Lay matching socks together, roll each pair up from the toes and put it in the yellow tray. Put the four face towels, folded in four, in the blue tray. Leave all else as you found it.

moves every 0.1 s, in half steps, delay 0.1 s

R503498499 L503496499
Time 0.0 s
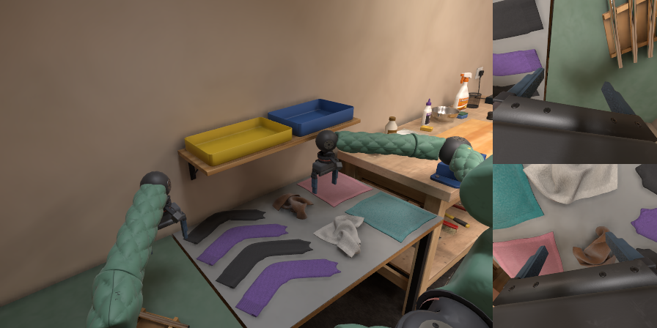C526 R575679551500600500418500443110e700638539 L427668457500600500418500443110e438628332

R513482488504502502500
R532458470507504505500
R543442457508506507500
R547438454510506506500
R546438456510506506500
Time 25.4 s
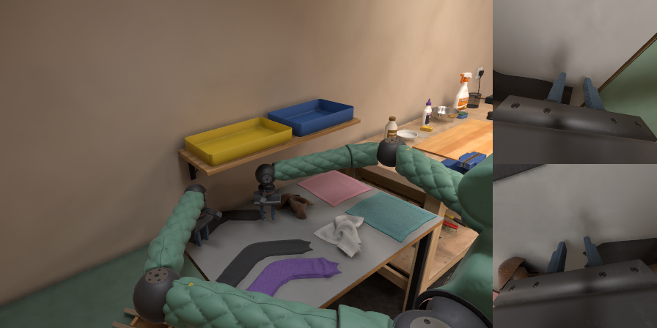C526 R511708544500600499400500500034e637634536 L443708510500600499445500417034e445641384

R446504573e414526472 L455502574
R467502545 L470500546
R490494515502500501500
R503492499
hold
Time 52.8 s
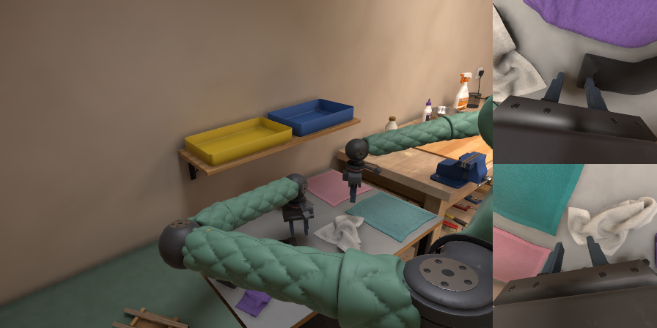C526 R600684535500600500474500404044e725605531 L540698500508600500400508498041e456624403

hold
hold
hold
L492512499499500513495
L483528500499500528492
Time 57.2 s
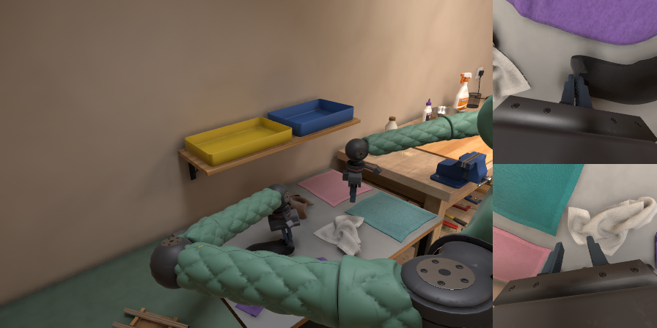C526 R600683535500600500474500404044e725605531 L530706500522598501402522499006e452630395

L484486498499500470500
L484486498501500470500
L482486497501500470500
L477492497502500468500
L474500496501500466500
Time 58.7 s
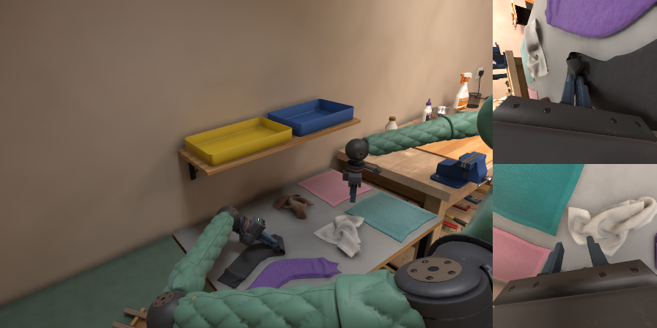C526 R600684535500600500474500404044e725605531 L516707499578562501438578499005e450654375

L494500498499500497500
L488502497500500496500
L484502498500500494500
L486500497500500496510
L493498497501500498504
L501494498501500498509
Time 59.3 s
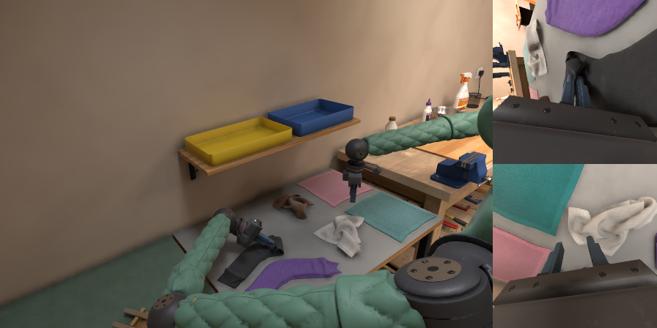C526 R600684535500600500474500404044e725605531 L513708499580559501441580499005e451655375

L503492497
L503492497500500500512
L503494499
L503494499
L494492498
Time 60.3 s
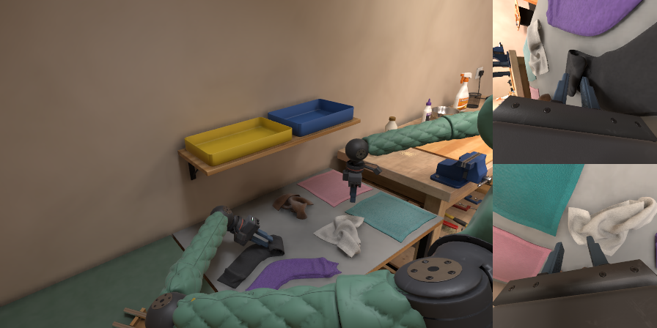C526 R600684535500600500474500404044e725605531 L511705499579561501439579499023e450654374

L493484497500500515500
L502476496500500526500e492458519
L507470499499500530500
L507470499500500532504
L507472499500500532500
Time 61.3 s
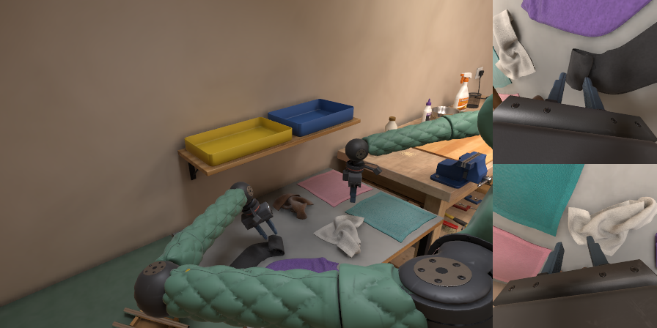C526 R600684535500600500474500404044e725605531 L514697499544590501410544499033e447634380

L536498497499500534500
L538498498499500534500
L535498499501500535500
L535496499500500532500
L520494498500500522500
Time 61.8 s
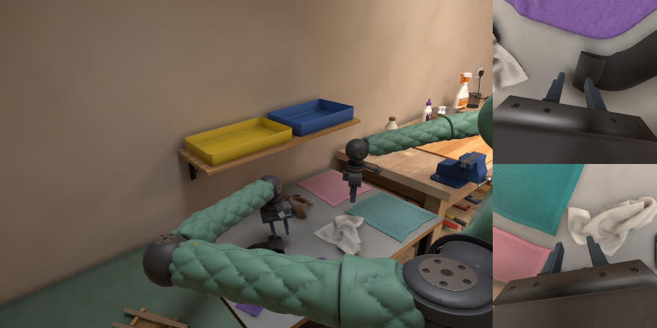C526 R600684535500600500474500404044e725605531 L524697500514599500401514499038e450624393

L506496496499500508503
hold
hold
hold
L501498498
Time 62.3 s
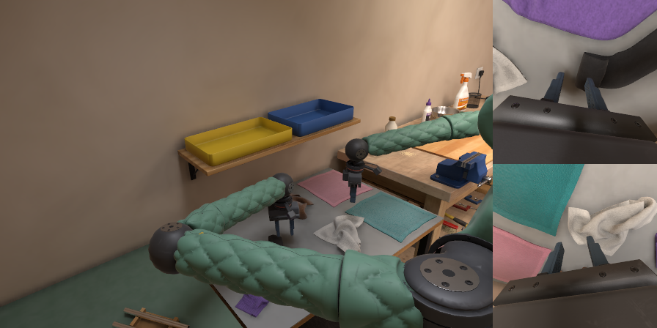C526 R600684535500600500474500404044e725605531 L526697499505600500400505498041e452622397

hold
hold
hold
L493514497502500512497
L484530496501500524500e517496533
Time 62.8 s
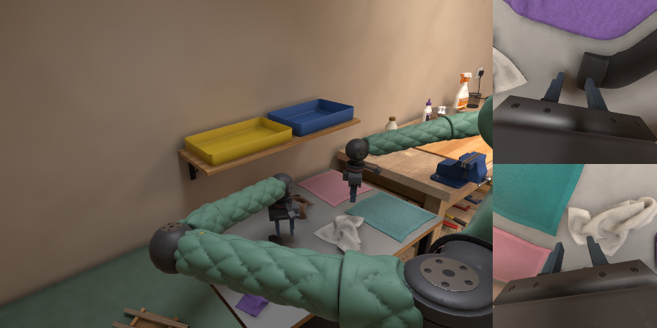C526 R600684535500600500474500404044e725605531 L526697500504600500400504498041e452622397

L482538497500500532497e520490541
L483534500499500530500
L490530498499500519500
L495524496
L498520495
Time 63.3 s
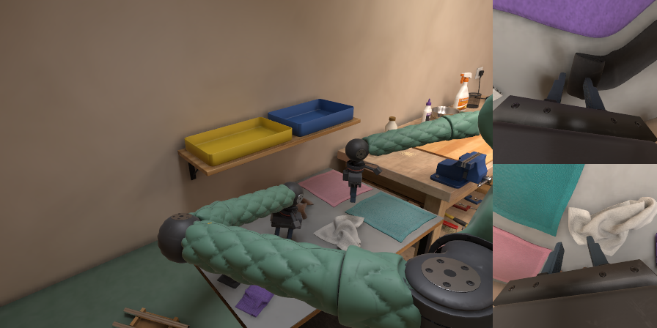C526 R600684535500600500474500404044e725605531 L523707500483598499402483498035e456620404

L499520497
L501520498
L501518498500500500496
L498512499501500498500
L496506498502500496491
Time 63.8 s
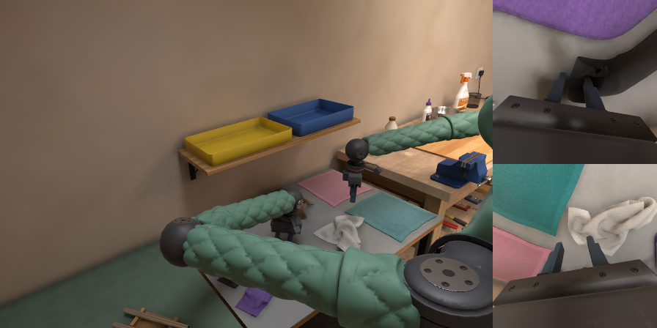C526 R600684535500600500474500404044e725605531 L523712499482598499402482498034e456624405

L494504498
L495506496500500496495
L493506497500500496500
L494506498500502496495
L493506495500500496500
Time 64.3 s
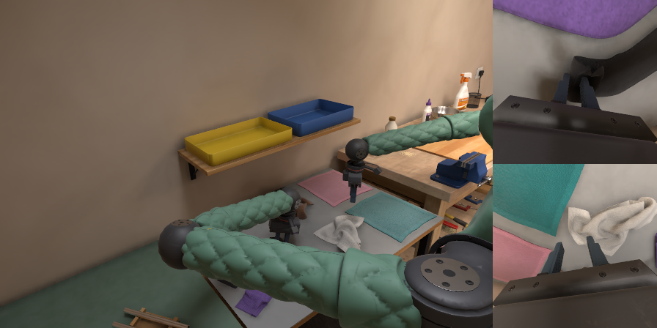C526 R600684535500600500474500404044e725605531 L521712500484599500401484498018e455624403

L493508495500500494494
L493508497
L495508496500500496496
L493508495500500496500
L493508497500500496495
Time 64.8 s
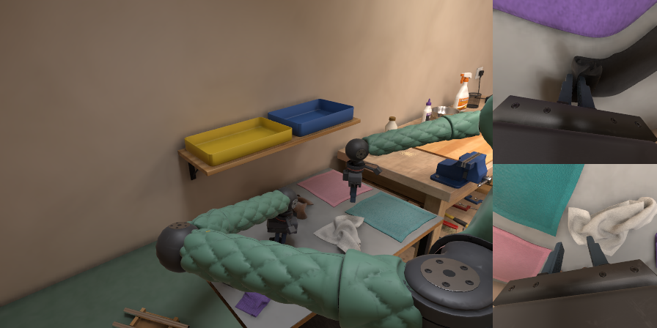C526 R600684535500600500474500404044e725605531 L520712500488599500401488499011e454625401

L493508497502500496495
L495510496501500498500
hold
hold
L497510497500500500490
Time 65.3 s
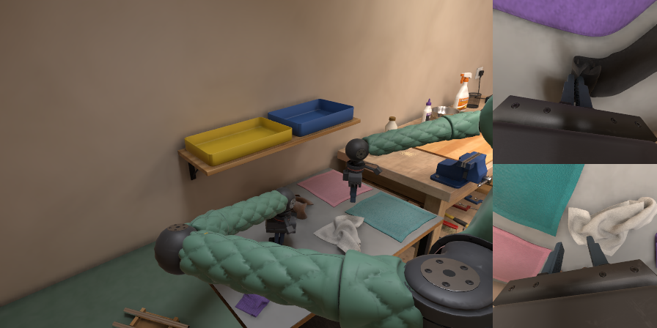C526 R600684535500600500474500404044e725605531 L519712500489599500401489499006e454625400

hold
hold
L494500493500494489500e497506492
L492492493502490479500
L490486494502488475500
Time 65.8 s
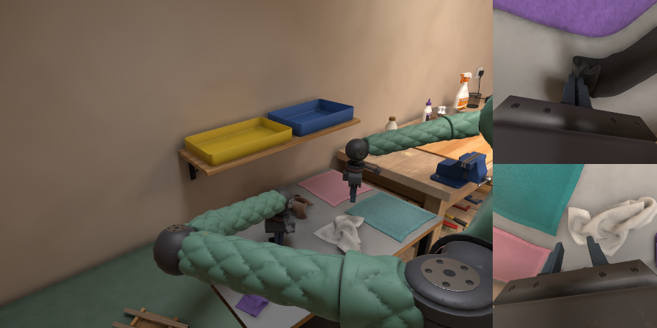C526 R600684535500600500474500404044e724605531 L519711499494600500400494496004e453625399

L491480494502488473500
L493474495502488473500
L491474494502488473500
L487478495504488474500
L483482493506488474500
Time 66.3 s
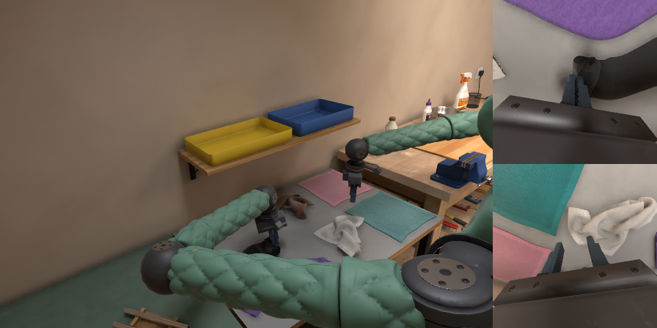C526 R600683535500600500474500404044e725605531 L516706499518598502403518485004e449628388

L480484490506488474500
L480484490507488473500
L480484492507488473500
L481484492506488474500
L480490492507488477500e495522465
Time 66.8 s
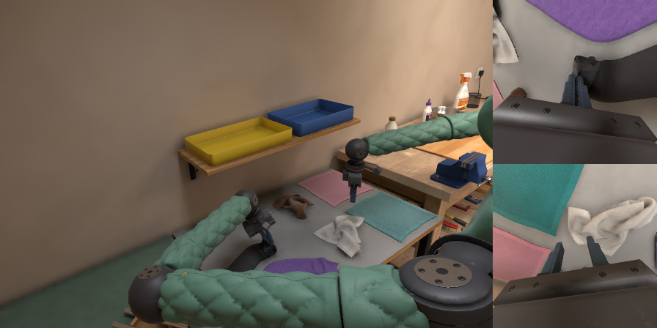C526 R600683535500600500474500404044e725605531 L511702497540591511412541477004e445634375

L478498491507488477500e495524464
L476500490508488475500
L476500490509490478500
L476500490509490478500
L477502488509488478500
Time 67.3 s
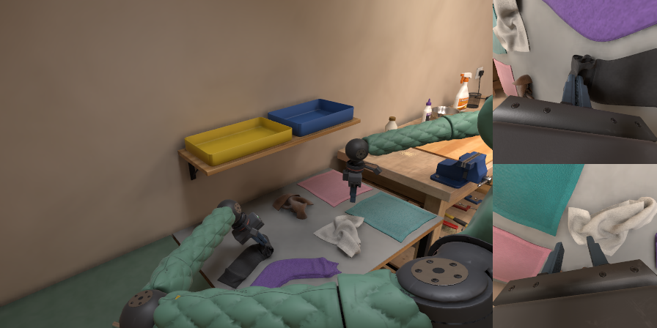C526 R600684535500600500474500404044e725605531 L505702495556580521425560472004e443640363

L476504490509488478500
L476508490510490480500
L478512491509492482500
L480510492509492482500
L481508492506492485500
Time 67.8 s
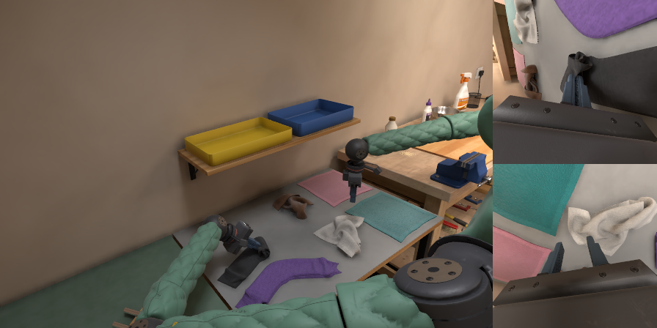C526 R600683535500600500474500404044e725605531 L499705493567567533440575471003e443647352

L483508493504494491500
L486506492505496493500
L488504493505496493500
L491502494
hold
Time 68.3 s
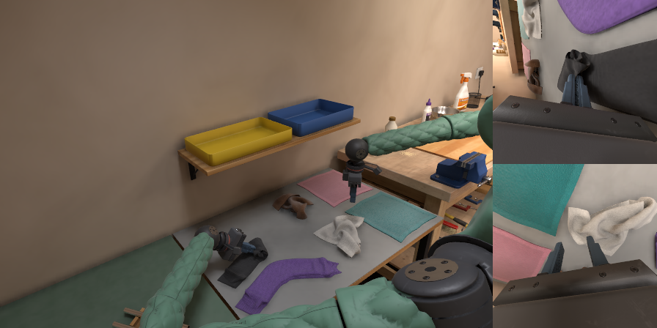C526 R600684535500600500474500404044e725605531 L495707492570560539448580471003e444652346

hold
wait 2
L501498498501500498500
L502498501
hold
hold
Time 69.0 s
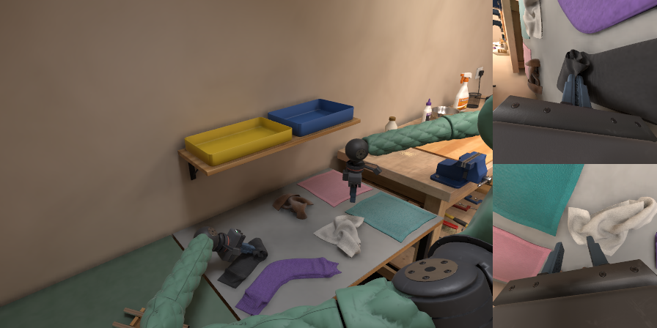C526 R600684535500600500474500404044e725605531 L495707492571559539449581472003e444653346

L501496498
hold
L501496498500500500510
L501496498500500500506e501498513
L501494498500500500513
L499492497
L502494496500500500516
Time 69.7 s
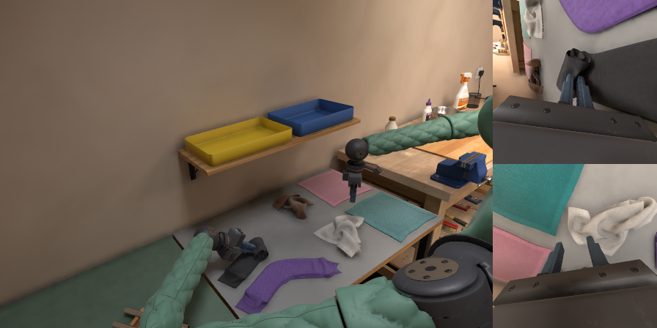C526 R600684535500600500474500404044e725605531 L495706492571559539448581472016e444651346

L501492498
L499494497
L493492495499500502500
L489492491499500502503
L485492490498500504500
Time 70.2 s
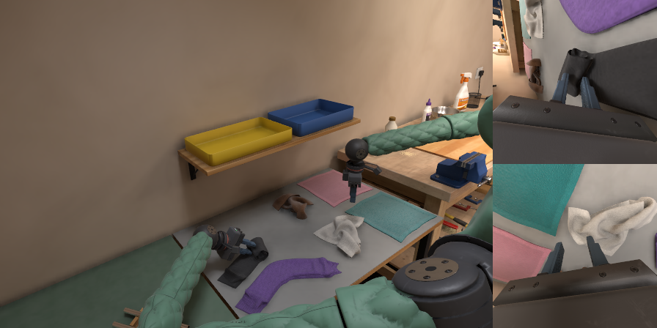C526 R600684535500600500474500404044e725605531 L494705492570560539448580471028e444651346

L486492488
L485490490499500502500
L487490490498500504500
L493484495492500514500
L504476500488500523504
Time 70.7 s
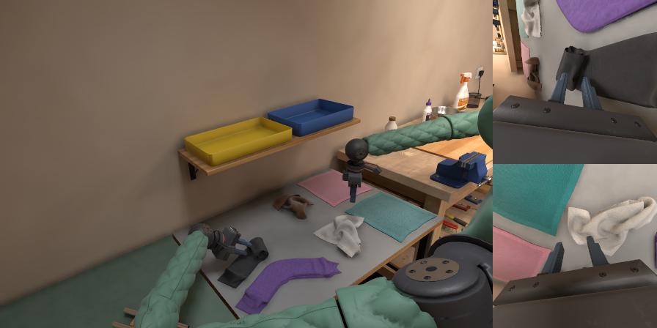C526 R600684535500600500474500404044e725605531 L490704489568563538445578470027e443649344

L509470504486500529500
L508470501484500528505e492452546
L507468503485500526500
L509470504484500528500
L519484508484500528500
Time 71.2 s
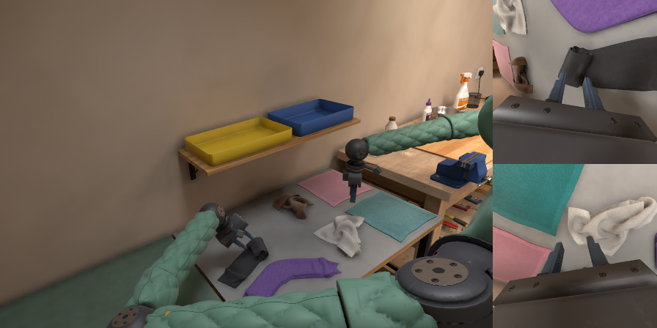C526 R600684535500600500474500404044e725605531 L492696490550582528428558461032e441636350

L527494513483500530504
L533500515483502532500
L533500515483500532500
L533498515482500529500e516468588
L533496515483500530504
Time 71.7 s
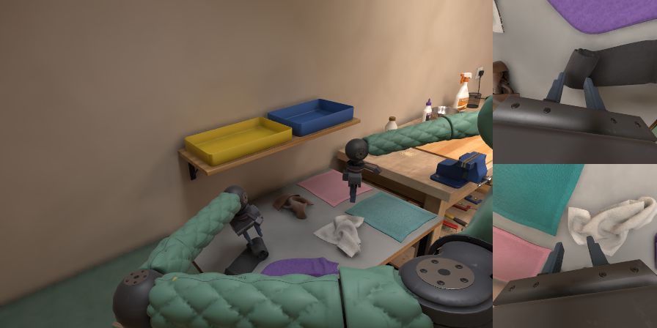C526 R600684535500600500474500404044e725605531 L499696494526596514416529454036e442628366

L533496515483500530500
L530498512484500528500
L519496508491500518500
L506496502497500507500
hold
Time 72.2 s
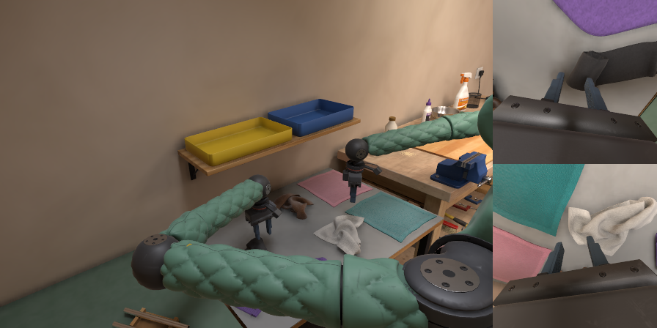C526 R600684535500600500474500404044e725605531 L505696498504600502413505452040e446621384

hold
L498514495495508511500
L497530497489518521500
L498538499487522527500
L496536498489520528500
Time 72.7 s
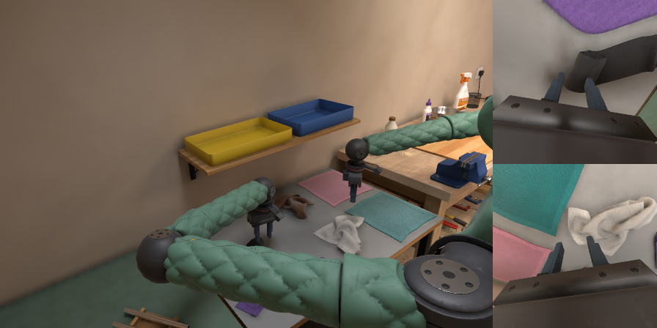C526 R600684535500600500474500404044e725605531 L505700498495600498409494459040e448620389

L497532497492514519500e518500540
L498526495
L498522495
L500526496
L500524500
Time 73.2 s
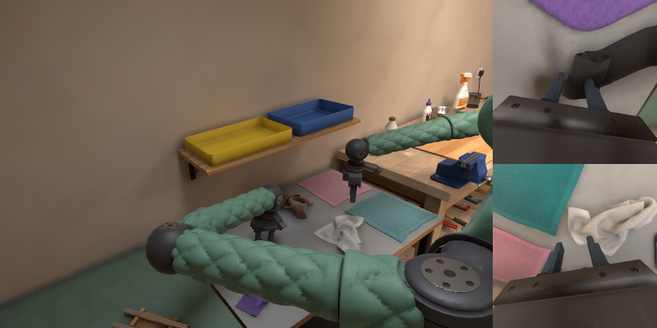C526 R600684535500600500474500404044e725605531 L504708497484598494407483467040e451620395

L501522498500500500495
L497514497
L495508496501500498494
L496508494502500496500
L496508494502500494494
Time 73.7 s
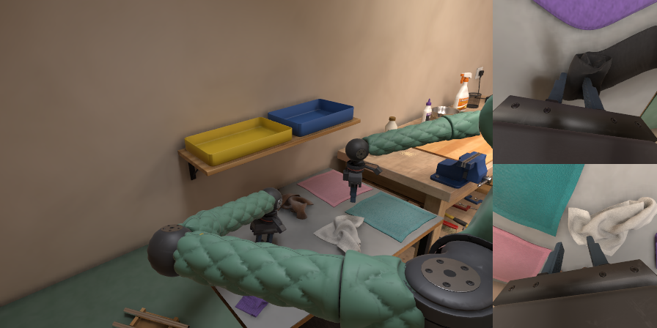C526 R600684535500600500474500404044e725605531 L504711498483598494407482467032e451622396

L495508496
L495510496502500494495
L496510494
L494510493502500494494
L493510495
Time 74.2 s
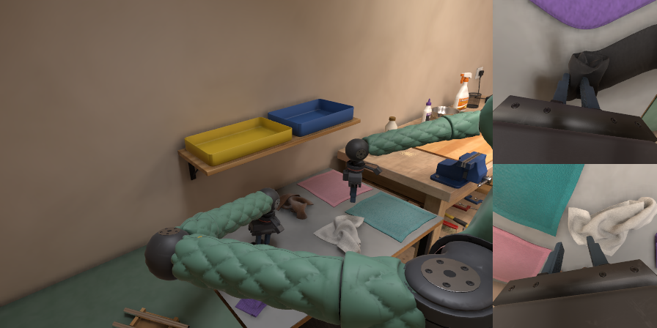C526 R600684535500600500474500404044e725605531 L503711497486599495407485467019e450623394

L496510494502500496494
L496510494502500496500
L496510494502500494495
L493510495
L494512493502500496494
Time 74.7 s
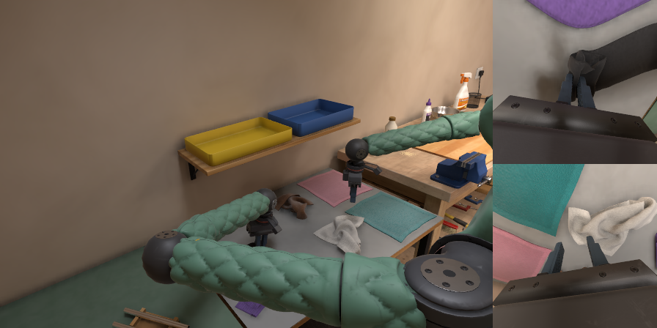C526 R600684535500600500474500404044e725605531 L501711497488599496406488467012e449623392

L494510493502498496494
hold
L496512494
L496512494
hold
hold
